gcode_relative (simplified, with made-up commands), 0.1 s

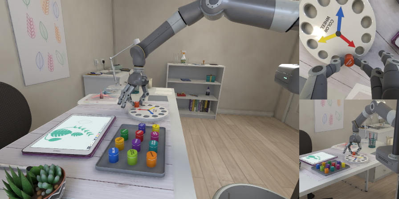R 782 50 53, 3 4 -100, 51 86 5, 24, tips 0 -25 176, 30 95 176, 0 23 178, -30 95 176. Base. Camera 323 730 323, 46 -84 -30, -87 -49 3

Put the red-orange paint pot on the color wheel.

G91 G1 X-0.2 Y0.0 Z-0.5 A0.0 B0.0 C0.0 S8.7
